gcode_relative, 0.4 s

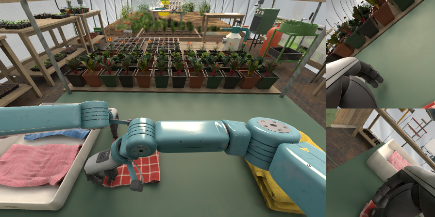R 388 176 19, 0 13 -99, 0 99 13, 12, tips 15 34 124, 21 61 126, 4 61 125. L 588 193 18, 7 2 -100, -96 -26 -7, 68, tips 15 -6 124, 21 -89 125, 4 -89 126. Base. Head 0 40. Camera 205 0 451, 77 0 -64, 0 -100 0

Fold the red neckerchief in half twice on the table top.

T1 G91 G1 X0.0 Y0.0 Z9.4 A0.0 B0.0 C-0.7 S32.4
T1 M100 (thumb) 0.5 -12.0 -1.1
T1 M100 (index) 0.0 7.3 0.2
T1 M100 (middle) 0.2 7.9 0.4
T2 G91 G1 X0.2 Y0.4 Z9.7 A0.0 B0.0 C0.0 S52.5
T2 M100 (thumb) -1.1 -8.0 -0.5
T2 M100 (index) 0.1 10.4 0.0
T2 M100 (middle) 0.0 10.4 0.0
